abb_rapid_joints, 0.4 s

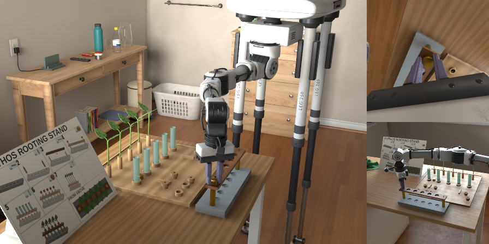R joints 12 89 -86 46 86 -92 163, 919 130 120, 0 0 -100, 77 -64 0, 24. Torso joints 658. Base. Camera 2021 689 775, -80 -49 -35, -53 85 2
MoveAbsJ [12.1,88.8,-85.9,45.8,86.3,-91.8,163.3], vmax, fine, tool0;
g_MoveTo 23.7;
Set_torso [657.9];
Set_base [0.0,0.0,0.0];

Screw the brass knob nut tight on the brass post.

MoveAbsJ [11.9,88.7,-85.8,45.3,86.2,-91.7,163.1], vmax, fine, tool0;
g_MoveTo 38.7;
Set_base [0.1,0.0,0.0];
